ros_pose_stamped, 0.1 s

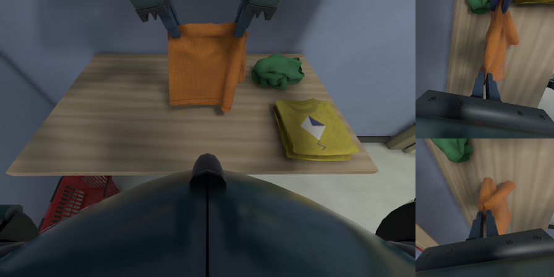R 491 -67 1037, 41 17 -90, -91 -1 -42, 7. L 487 70 1037, 41 -19 -89, -91 1 -42, 7. Base. Head 0 55. Camera 101 1 1183, 57 0 -82, 0 -100 0
right_pose: {position: {x: 0.4905, y: -0.0665, z: 1.0375}, orientation: {x: -0.704, y: 0.672, z: -0.093, w: 0.209}}
right_gripper: {position: 0.0075}
left_pose: {position: {x: 0.4869, y: 0.0697, z: 1.0370}, orientation: {x: -0.669, y: 0.706, z: -0.216, w: 0.088}}
left_gripper: {position: 0.0066}
base: {forward: 0.0000, left: 0.0000, turn_left: 0.000}
head: {pan: -0.001, tilt: 0.961}

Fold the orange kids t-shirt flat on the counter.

right_pose: {position: {x: 0.4905, y: -0.0673, z: 1.0375}, orientation: {x: -0.704, y: 0.672, z: -0.093, w: 0.209}}
right_gripper: {position: 0.0061}
left_pose: {position: {x: 0.4869, y: 0.0690, z: 1.0372}, orientation: {x: -0.669, y: 0.706, z: -0.216, w: 0.089}}
left_gripper: {position: 0.0056}
base: {forward: 0.0000, left: -0.0153, turn_left: 0.000}
